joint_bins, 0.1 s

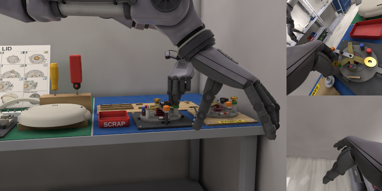R joints 28 -15 58 161 50 -170, 622 -9 113, 0 0 -100, 100 0 0, 96, tips 15 -12 123, 26 105 124, 5 106 125, -16 106 122, -40 102 103. L joints 30 28 41 57 -95 -121, 434 450 66, 0 0 -100, 12 99 0, 20, tips 15 -28 124, 22 -63 126, 5 -62 126, -11 -40 66, -27 -37 59. Torso joints 756. Base. Camera 627 -523 253, -30 94 -17, 95 30 -1

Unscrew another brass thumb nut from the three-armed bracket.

128 128 129 128 128 128 255 128 128 128 128 128 128 128 128 128 128 128 128 128 128 128 105 136 160 147 146 168 9 128 130 129 128 127 129 128 127 128 128 128 128 128 128 128 128 128 128 128
